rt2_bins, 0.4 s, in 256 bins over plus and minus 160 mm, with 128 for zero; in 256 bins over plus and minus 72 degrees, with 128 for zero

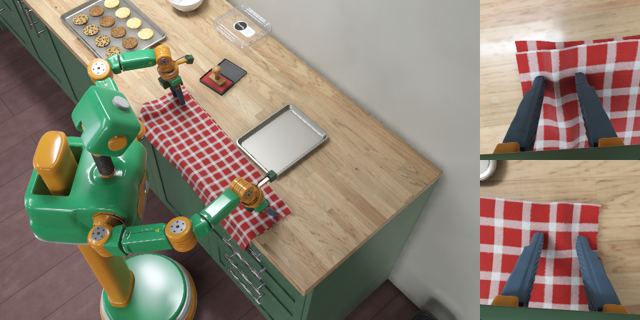R 509 30 928, 34 27 -90, 61 -80 -1, 40. L 164 451 925, 10 8 -99, 67 -74 1, 36. Camera 519 -808 2439, -6 55 -83, 100 8 -2

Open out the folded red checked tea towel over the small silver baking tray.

0 128 127 128 128 128 128 128 126 130 128 129 128 128 123
